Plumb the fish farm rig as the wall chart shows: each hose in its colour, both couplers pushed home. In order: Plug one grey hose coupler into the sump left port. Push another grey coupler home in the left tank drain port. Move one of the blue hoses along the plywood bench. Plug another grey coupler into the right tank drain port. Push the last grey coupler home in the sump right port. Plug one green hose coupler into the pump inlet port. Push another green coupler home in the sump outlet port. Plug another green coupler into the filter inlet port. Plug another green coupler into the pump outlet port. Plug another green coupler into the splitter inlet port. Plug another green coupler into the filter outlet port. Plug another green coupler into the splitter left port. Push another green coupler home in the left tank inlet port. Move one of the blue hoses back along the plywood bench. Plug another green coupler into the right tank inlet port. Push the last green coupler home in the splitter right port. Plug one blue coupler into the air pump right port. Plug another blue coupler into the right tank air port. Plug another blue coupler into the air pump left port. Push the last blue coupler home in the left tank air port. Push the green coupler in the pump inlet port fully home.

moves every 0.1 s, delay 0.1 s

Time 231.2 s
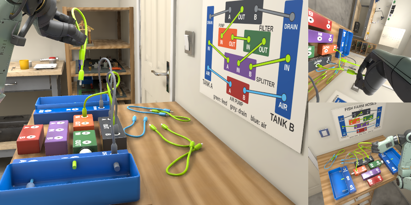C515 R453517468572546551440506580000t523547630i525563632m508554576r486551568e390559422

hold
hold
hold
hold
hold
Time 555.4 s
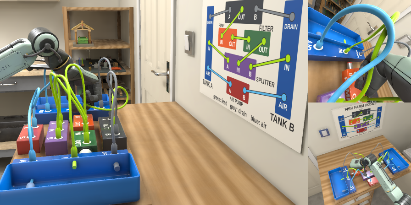C515 R444575505517598491549499587000t522544629i524571630m508552587r487549580e352547445

Rt501503498i501495499m500500499r500500497
Ri501495498m500500499r500500497
Rt501505498i501495498m500500499r500500497
Ri501494497m500500499
Rt501506497m500500499r500501498
R499505500
R499506500t501508497i501493497m500500499
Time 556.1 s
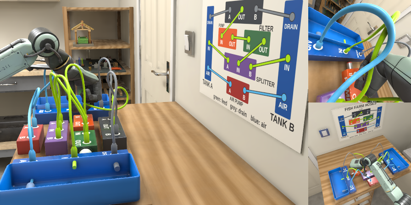C515 R444575505517598491549499587000t522543628i525570630m508553584r487550574e352547445

R499508500
R499509500t501509496i501492496m500500498r500500499
R499510500
R499511500t502510495i502491496r500500498
R499511500
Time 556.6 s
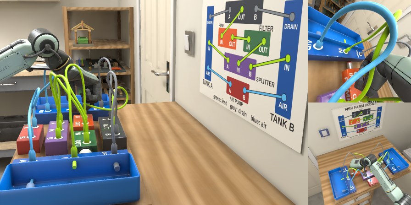C515 R444575505517598492549499587000t522543628i524569630m508553582r487550573e352547445

Rt502512495i502490495m500500499
hold
Rt502513495i502489495m500500498r500501499
hold
Rt502514494i502488494r500501499
Rr500500499
R499507500t502508496i501493496m500499501r500499501
R499505500t501497501i499503499m500499505r500498505
R499503500t501490502i498511501m500499509r500498508
R499502500t501488503i498512501m500499509r500499507
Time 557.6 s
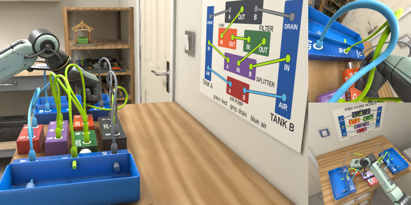C515 R444575505517598491549499587001t522542628i525571629m508553582r487549574e352547445

R499501500t500490501m500500508
R499501500t500497499m500501507
R500501501m499501506
R500500501m499501505
R499498500i500499500
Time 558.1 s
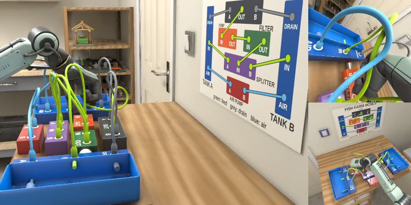C515 R444574505517598491549499587016t523531629i523582630m508552589r487548579e352547445

R499495500
R500488500
R501478501
R501467501m501500499
R500459500m501500498
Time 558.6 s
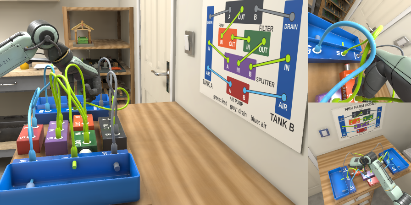C515 R444566505517598491549499587016t523532628i523581630m507553593r487548580e355544447

R500456500m500500497
R500456500499499501500
R500455500
R500455500
R500456500
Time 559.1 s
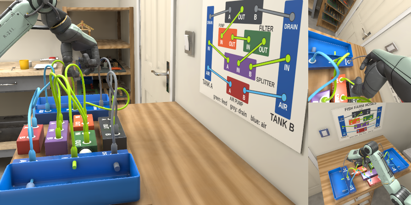C515 R444544505517598491548500588016t523532628i523581630m508553590r487548580e362537450

R499457500499500500500
R489467499497497494500
R479478497496494489500
R473484496495493486500
R472483496495493485500
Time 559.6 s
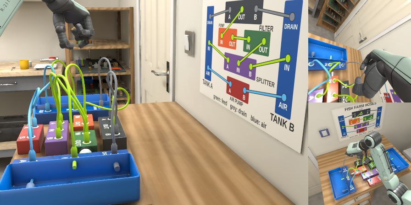C515 R440524505526596489544499590016t523532628i523581630m508553590r487548580e365531455

R472485496494493486500
R473486495494492486500
R473485495495492485500
R473485495495493485500
R472486495494493486500
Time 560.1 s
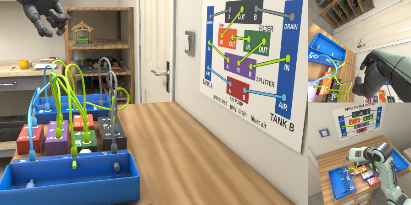C515 R424513502557581487528496596016t523532628i523581630m508553590r487548580e353541457

R473486495494493486500
R475486495494493486500
R476487495495493486500
R481489496496495489500
R487493497497497493500
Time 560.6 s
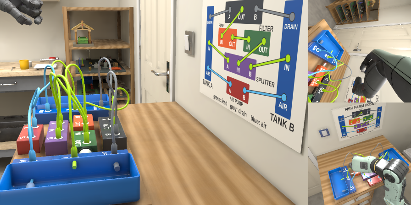C515 R411504499578562489515499599016t523532628i523581630m508553590r487548580e344547458

R494497499
R499500500499500499500
hold
hold
hold
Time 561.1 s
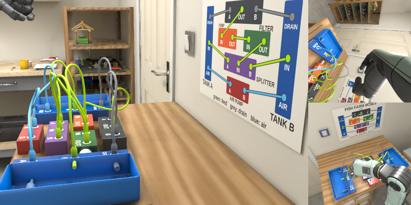C515 R409502499581557489513501599016t523532628i523581630m508553590r487548580e343547458

hold
hold
R500500500
hold
hold
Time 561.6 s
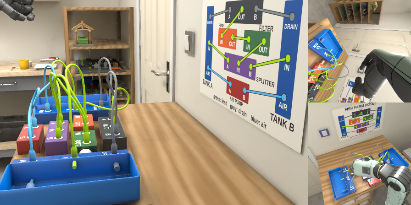C515 R409502499581557489513501599016t523532628i523581630m508553590r487548580e343547458

hold
hold
hold
hold
hold
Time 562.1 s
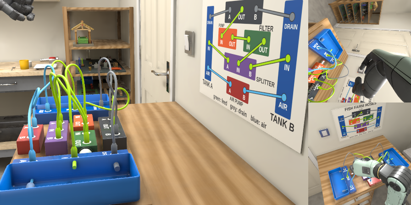C515 R409502499581557489513501599016t523532628i523581630m508553590r487548580e343547458

done
